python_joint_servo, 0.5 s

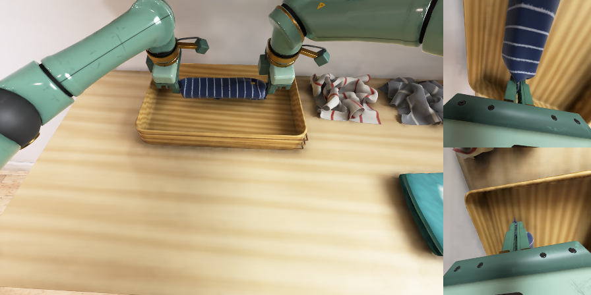R joints 115 14 -119 68 -104 71 -61, 677 -106 851, 29 -1 -96, -95 -9 -29, 4. L joints 85 22 -65 73 90 -108 -11, 672 154 847, 28 1 -96, -96 0 -28, 5. Torso joints 215. Base. Head 3 54. Camera 195 4 1237, 58 3 -81, 5 -100 0
right.servo_j([2.002, 0.242, -2.070, 1.189, -1.810, 1.236, -1.059])
right.gripper.move(0.004)
left.servo_j([1.480, 0.389, -1.143, 1.282, 1.578, -1.887, -0.195])
left.gripper.move(0.005)
torso.move(0.215)
base.move(0.000, 0.000, 0.000)
head.move(0.050, 0.950)

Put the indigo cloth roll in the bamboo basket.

right.servo_j([1.911, 0.176, -2.062, 1.008, -1.824, 1.159, -1.104])
right.gripper.move(0.005)
left.servo_j([1.455, 0.316, -1.137, 1.108, 1.416, -1.714, -0.353])
